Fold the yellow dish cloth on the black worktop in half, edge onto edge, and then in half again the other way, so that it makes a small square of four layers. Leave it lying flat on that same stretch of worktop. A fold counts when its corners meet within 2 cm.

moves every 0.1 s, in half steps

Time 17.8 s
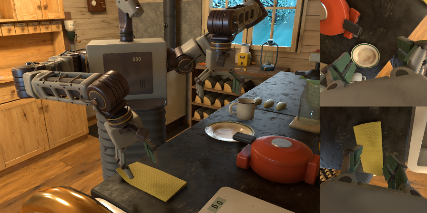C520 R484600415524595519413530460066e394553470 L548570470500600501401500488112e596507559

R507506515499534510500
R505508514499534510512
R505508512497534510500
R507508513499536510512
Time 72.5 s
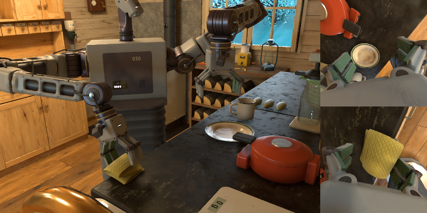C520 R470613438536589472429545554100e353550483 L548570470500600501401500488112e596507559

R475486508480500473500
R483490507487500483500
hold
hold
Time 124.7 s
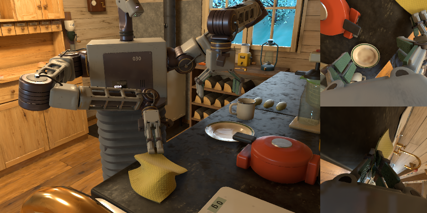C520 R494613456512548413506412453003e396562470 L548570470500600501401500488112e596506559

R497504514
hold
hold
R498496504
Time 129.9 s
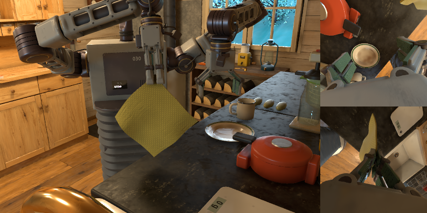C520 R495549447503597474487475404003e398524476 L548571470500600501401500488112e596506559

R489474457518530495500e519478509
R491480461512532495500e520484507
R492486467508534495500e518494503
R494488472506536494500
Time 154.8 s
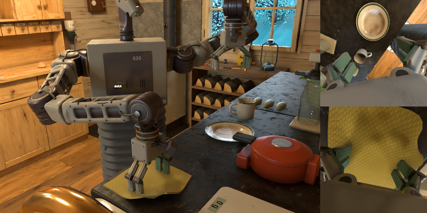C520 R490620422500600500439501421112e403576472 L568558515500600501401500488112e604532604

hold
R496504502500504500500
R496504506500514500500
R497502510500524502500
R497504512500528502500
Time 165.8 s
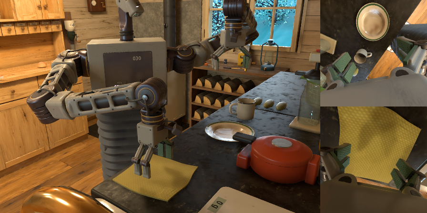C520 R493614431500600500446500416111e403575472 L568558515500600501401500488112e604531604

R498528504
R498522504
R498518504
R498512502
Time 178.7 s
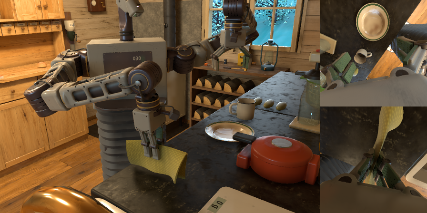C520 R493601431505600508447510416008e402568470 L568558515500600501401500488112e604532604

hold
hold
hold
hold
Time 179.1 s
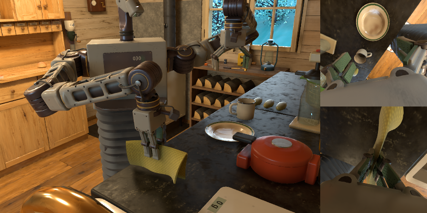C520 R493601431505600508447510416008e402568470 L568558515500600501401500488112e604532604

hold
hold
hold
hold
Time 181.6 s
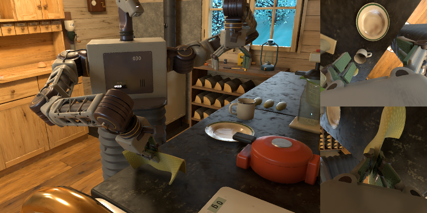C520 R491602429533580550457560432007e405576472 L568558515500600501401500488112e604532604

hold
hold
hold
hold
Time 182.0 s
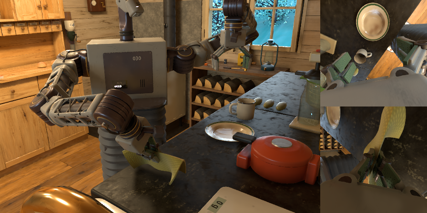C520 R491602429533580550457560432007e405576472 L568558515500600501401500488112e604532604

hold
hold
hold
hold
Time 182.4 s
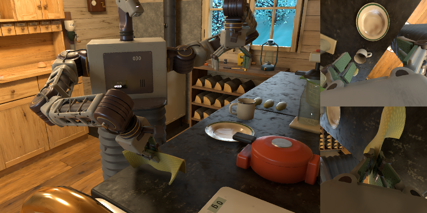C520 R491602429533580550457560432007e405576472 L568558515500600501401500488112e604532604

hold
R492498493
R487500485
R482506477
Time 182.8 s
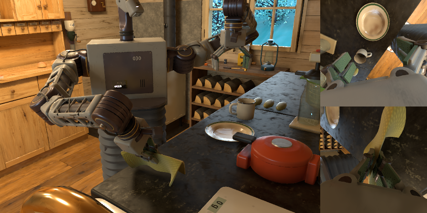C520 R490602427533580550457560432007e406575472 L568558515500600501401500488112e604532604

R478510472
R474514468500502502500
R474520466496502502500
R476524468494500504500
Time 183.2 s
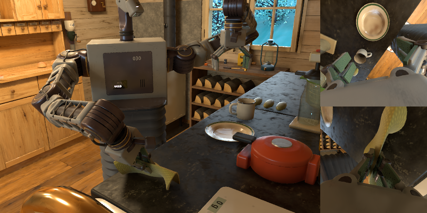C520 R485606419532581550456559432007e408573472 L568558515500600501401500488112e604532604

R478526472492500505500
R482524477492500505500
R483520481492500503500
R487512485
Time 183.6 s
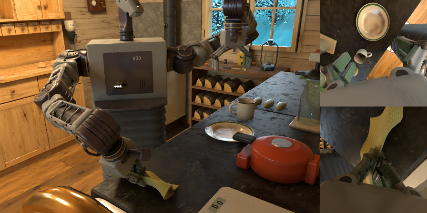C520 R482612413529584545455554429007e410572472 L568558515500600501401500488112e604532604

R489506489
hold
R496496502
R496496504498500502500
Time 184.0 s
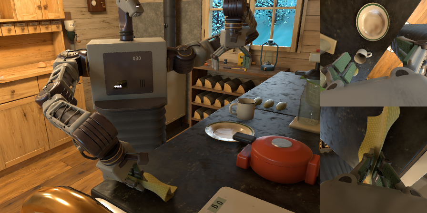C520 R481613412529584545455554429007e411571472 L568558515500600501401500488112e604532604

hold
hold
R498496502500500500521
R496496498
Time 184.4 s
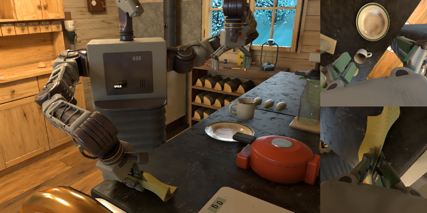C520 R480613411529585545454553429011e411571472 L568558515500600501401500488112e604532604

R489494489
R483490481
R480484475496500502500
R478478472494500504500
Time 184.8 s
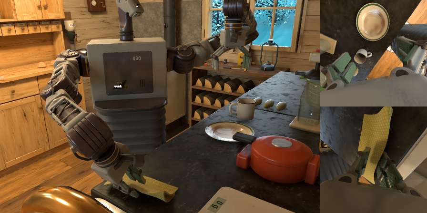C520 R478612407528585544454552428028e416566472 L568558515500600501401500488112e604532604

R476466474489500507500
R477452478481500511509
R483452489483510513500
R488466499491524511516
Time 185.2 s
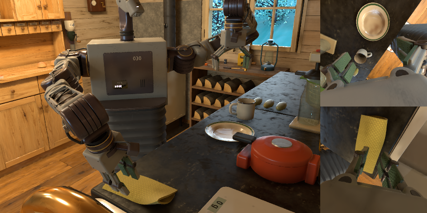C520 R474603401523591534448541425037e415560471 L568559515499600501401500488112e604532604

R498480506497532510500e462506495
R503484510497536510511
R505488514497536510500
R507490517499534510511
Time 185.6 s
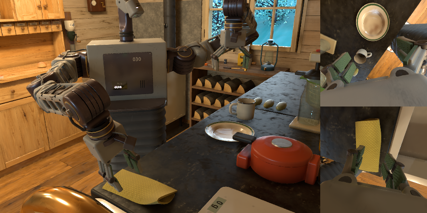C520 R475600402523594525427534440056e405562470 L568558515499600501401500488112e604532603

R507498517499534510500
R507502517499534508512
R505506516499536508500
R505508514499534510511
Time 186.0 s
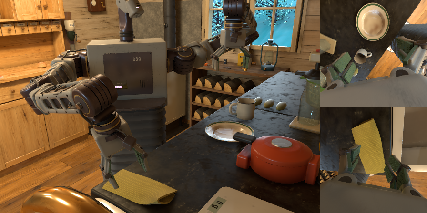C520 R477601405522596518412527462076e400566470 L568558515499600501401500488112e604532603

R505508514499534510500
R507506515497534510511
R505508514497534510500
R503510514497536510512
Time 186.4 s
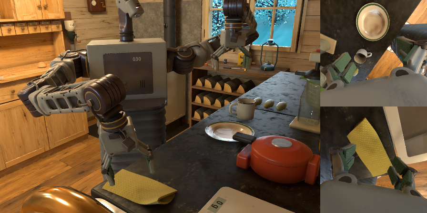C520 R478603408518598511403519486094e397568470 L568558515499600501401500488112e604532603

R503510514499534510500e498500502
R505508512499534510511
R505508512497534510500
R505510514497534510500
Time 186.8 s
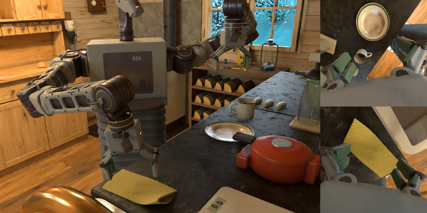C520 R480606410512599505401511513112e397569470 L568558515500600501401500488112e604532604

R503508510499534508500
R503508510499532508500
R501508510497530510500
R501504510497528510500
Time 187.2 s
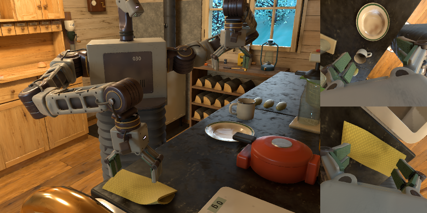C520 R481608412506600502407505537112e398570471 L568558515500600501401500488112e604532604

R501502508499528508500
R500502506500526506500
R500502504498518506500
R500498504498508502500
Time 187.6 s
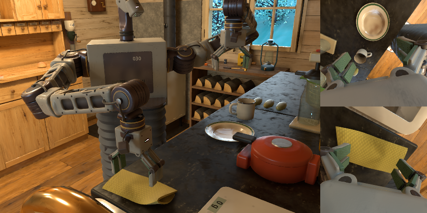C520 R481610413500600500415500553112e400570471 L568558515500600501401500488112e604532604

R498496504500502500500
hold
R498498502500500500486
R500504500
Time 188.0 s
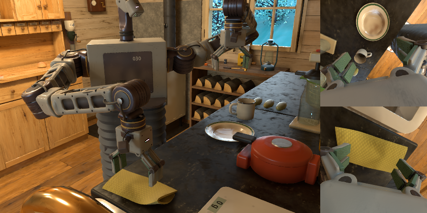C520 R481609413500600500416500554112e400570471 L568558515500600501401500488112e604532604

R504512498
R506516496
R504518496500502500500
R502516500
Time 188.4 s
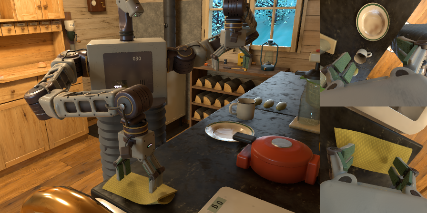C520 R483613412500600500416500555098e402571471 L568558515500600501401500488112e604532604

R500512502
R498506502
R496504502
R498504502
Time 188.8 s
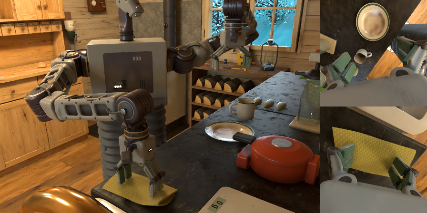C520 R483616412500600500417500555098e402572471 L568558515500600501401500488112e604532604

R498504502
R489504507500502500500
R477504514500504500500
R464504522500506498500
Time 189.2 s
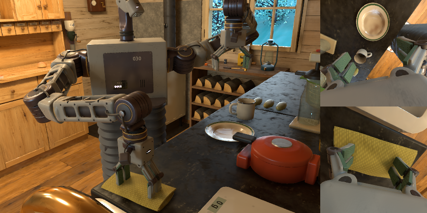C520 R481617413500600500417500556098e399574471 L568559515499600501401500488112e604532604

R454504527500506498500
R452502529500506500500
R456502525502508500500
R469502518
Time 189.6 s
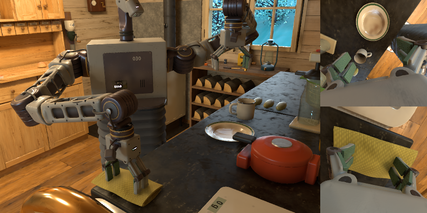C520 R472618419500600500420501561098e388577473 L568558515500600501401500488112e604532604

hold
hold
R494502506
R477504518496500498500
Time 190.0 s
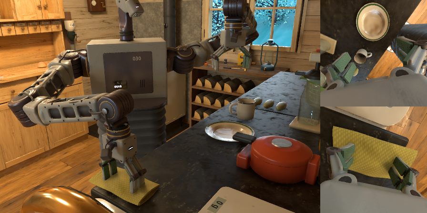C520 R470618420500600500421500561098e386578473 L568559515499600501401500488112e604532604

R462508529494500494503
R462512529491500487500
R473518520485500481500
R483518513483500479500
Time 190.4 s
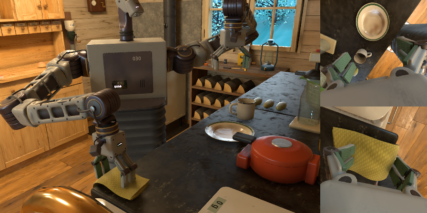C520 R464619425509599492421512561101e372582477 L568558515499600501401500488112e604532604

R489518507485500479490
R498510502493500485490
R502504498496500494490
R506502496496500496490
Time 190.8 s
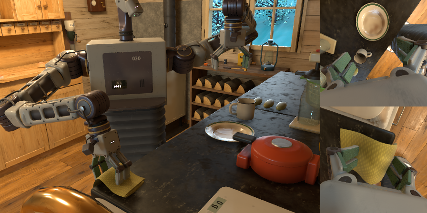C520 R462620426519597486423524559094e365585481 L568558515500600501401500488112e604532603

R504502498496500494490
R498500502495500492490
R494502506495500492490
R491500507493500489490
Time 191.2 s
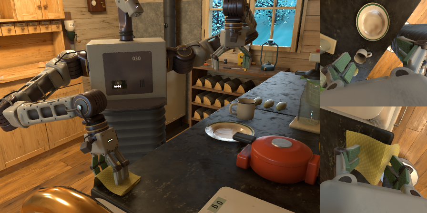C520 R461619427523596482424529559081e362586483 L568558515500600501401500488112e604532603

R489500509489500485490e460504523
R487498513487500483490
R483496513487500481490
R483498513485500479490
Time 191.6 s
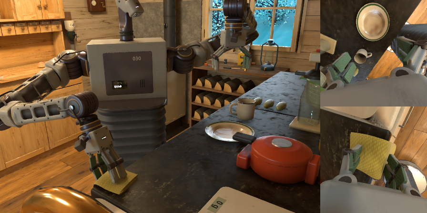C520 R459619428534590474429543556066e352587489 L568559515499600501401500488112e604532604

R483496511483500479490
R485496511483500479490
R487494511483500479490
R487492509483500479490
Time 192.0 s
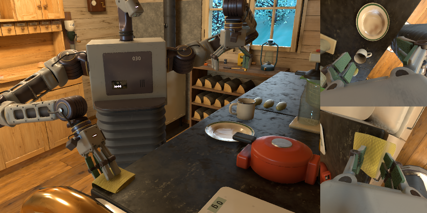C520 R456619431547580463437560549047e341590499 L568558515499600501401500488112e604532604

R489490507485500479490
R494492506491500487490
R496496504496500496490
hold
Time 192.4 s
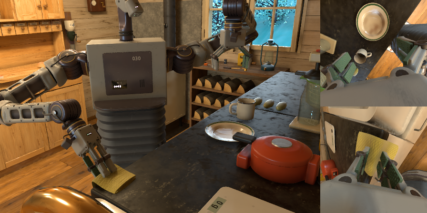C520 R454618432555572457443569544029e336590505 L568558515500600501401500488112e604532603

R500498500500500500495
hold
hold
hold
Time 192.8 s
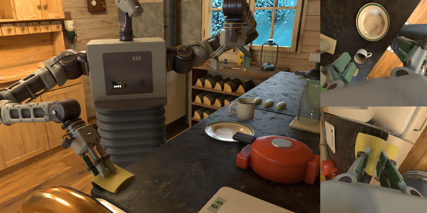C520 R454617432555572457443569544027e336590505 L568558515500600501401500488112e604532603

hold
R502500502500500498508
hold
hold
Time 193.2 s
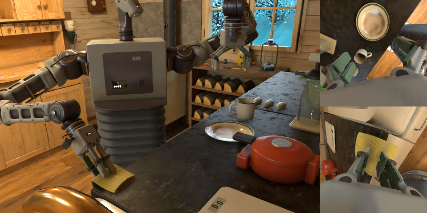C520 R454618432555572458443570544028e335590505 L568558515500600501401500488112e604532603

hold
hold
hold
hold
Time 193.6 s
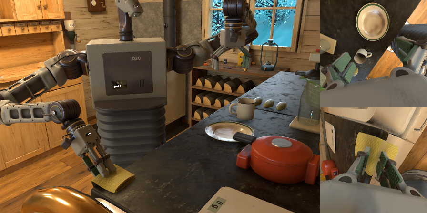C520 R454618432555572458444570544028e335590505 L568558515500600501401500488112e604532603

hold
hold
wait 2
R498480502498500500492
R498460504496500498500
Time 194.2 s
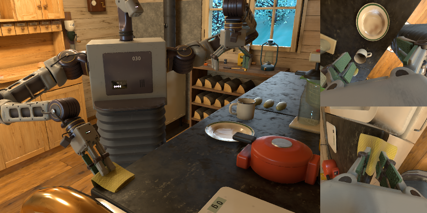C520 R454615432555571457444570544022e335589505 L568558515500600501401500488112e604532603

R500440502
R506430498
R515428493
R527440490e527488464
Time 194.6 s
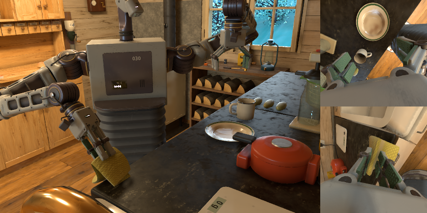C520 R456601431556571456444571543020e337586502 L568558515500600501401500488112e604532603

R550456479e550496449
R572474473e572506439
R588490468e585512438
R595496464e590510442
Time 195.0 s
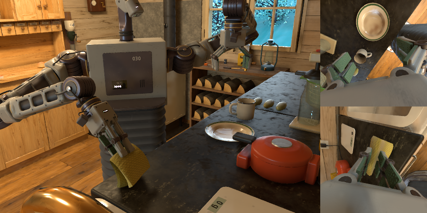C520 R470597425556571457444571544020e351587489 L568558515500600501401500488112e604532603

R591502464498500498500e585510454
R578508467496500496500e572510467
R556516476494500494500
R533520484494500494500
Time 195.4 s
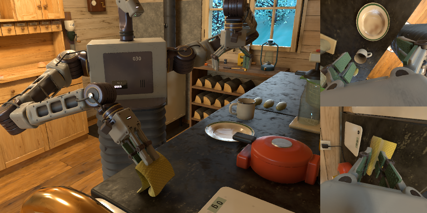C520 R489600418558568456446573542020e367589482 L568559515500600501401500488112e604532604

R515512491494500494500
hold
hold
R498496504500500500500
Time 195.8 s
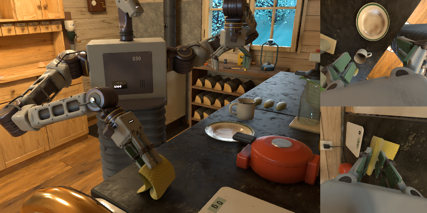C520 R490601417559567454447575541020e368591482 L568558515500600501401500488112e604532604

hold
R498496502
hold
hold
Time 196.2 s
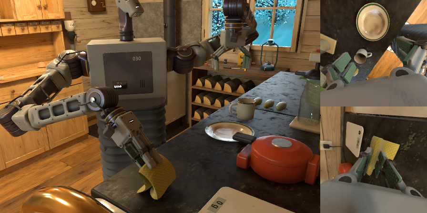C520 R490601417559567455447574541020e368591482 L568558515500600501401500488112e604532604

hold
hold
hold
hold
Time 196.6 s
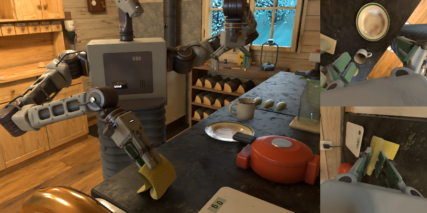C520 R490601417559567455447574541020e368591482 L568558515500600501401500488112e604532603

hold
hold
hold
hold
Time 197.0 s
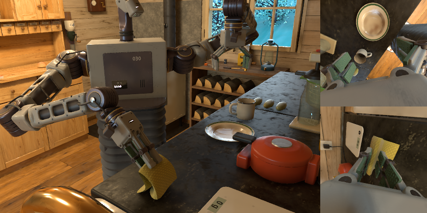C520 R490601417559567455447574541020e368591482 L568558515500600501401500488112e604532603

hold
R498488502
R496480504
R496474504
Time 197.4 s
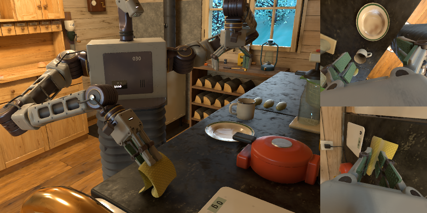C520 R490599417559567455447574541020e368590482 L568558515500600501401500488112e604532604

R494474504
R496480504
R496486504
hold
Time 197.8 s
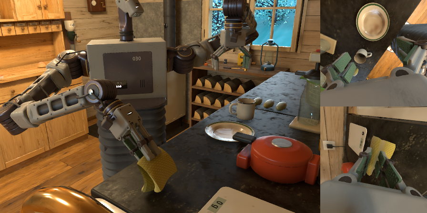C520 R490595417559567455447574541020e368589481 L568558515500600501401500488112e604532604

R498494502
R498496502
hold
hold
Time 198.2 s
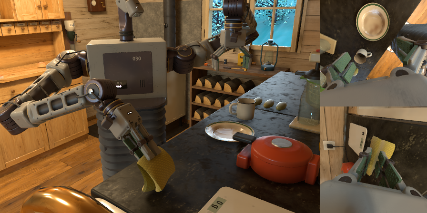C520 R490595417559567455447574541020e368588481 L568558515500600501401500488112e604532604

hold
hold
hold
hold
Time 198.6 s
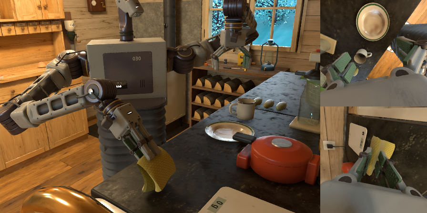C520 R490595417559567455447574541020e368589481 L568558515500600501401500488112e604532604

hold
hold
hold
hold
